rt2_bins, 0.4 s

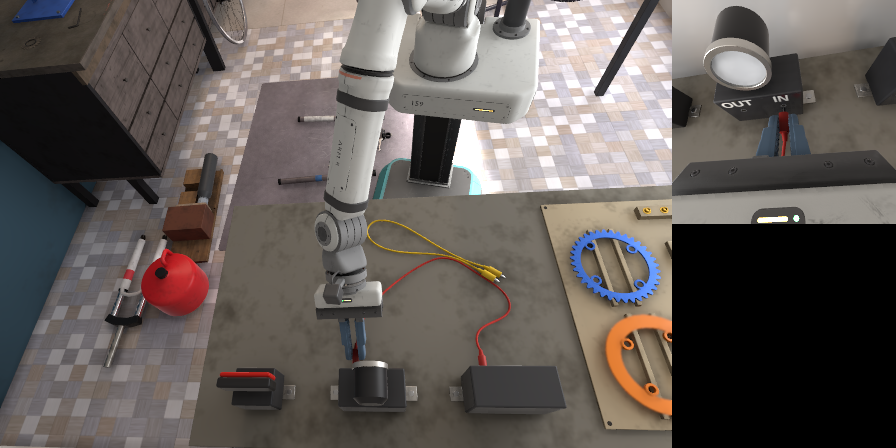R 784 -42 931, 70 23 -68, 24 -97 -8, 12. Camera 924 51 1635, -47 -24 -85, -27 96 -12

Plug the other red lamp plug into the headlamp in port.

0 136 130 128 128 128 128 255
